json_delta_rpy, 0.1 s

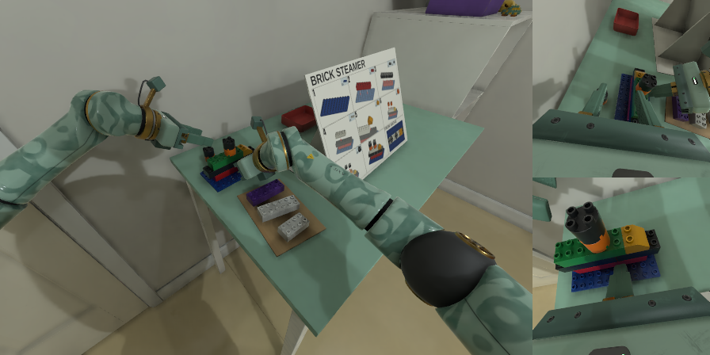R 666 223 21, 38 63 -68, 86 -51 0, 0. L 656 330 108, 71 -42 -57, -51 -86 0, 50. Base. Camera 253 24 394, 71 23 -67, 31 -95 0

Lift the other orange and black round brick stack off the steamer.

{"left": {"position": {"x": -7.2, "y": -12.0, "z": 1.9}, "rotation": {"roll": 0.1, "pitch": 0.3, "yaw": 0.2}}}
